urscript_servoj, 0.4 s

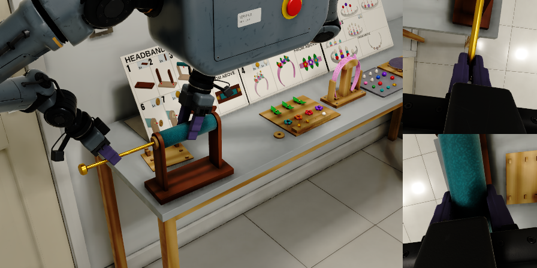R joints 26 37 -66 115 -65 -40 50, 273 -42 175, 1 37 -93, 100 -2 0, 46. L joints 23 63 -64 118 -48 -14 29, 279 179 177, -1 -50 -87, -100 3 0, 9. Torso joints 619. Base. Camera -713 546 909, 70 -45 -55, -56 -83 -3
servoj([0.4587, 0.6375, -1.1528, 2.0126, -1.1413, -0.7066, 0.8769]) # right
rq_move(130) # right
servoj([0.4010, 1.1039, -1.1222, 2.0567, -0.8360, -0.2440, 0.5072]) # left
rq_move(229) # left
set_torso([0.619])
set_base([0.000, 0.000, 0.0000])

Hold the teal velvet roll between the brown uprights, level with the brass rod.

servoj([0.4600, 0.6371, -1.1524, 2.0135, -1.1435, -0.7065, 0.8791]) # right
rq_move(157) # right
servoj([0.4291, 0.9701, -1.1477, 2.0641, -0.8791, -0.3614, 0.5866]) # left
rq_move(255) # left
set_base([0.000, 0.000, 0.0003])
